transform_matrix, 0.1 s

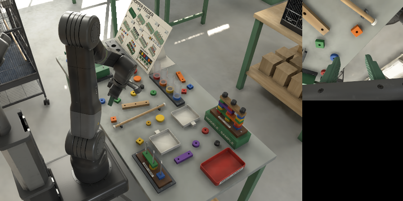R 280 240 135, -22 26 -94, -76 -64 0, 50. Base. Camera -89 -707 1143, 37 60 -71, 86 -51 1
matrix: 0.605 -0.765 -0.223 0.280 -0.720 -0.644 0.258 0.240 -0.341 0.004 -0.940 0.135; gripper: 0.050
base: 0.000 0.000 0.000

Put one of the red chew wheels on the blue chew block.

matrix: 0.507 -0.842 -0.183 0.276 -0.791 -0.539 0.291 0.293 -0.343 -0.003 -0.939 0.124
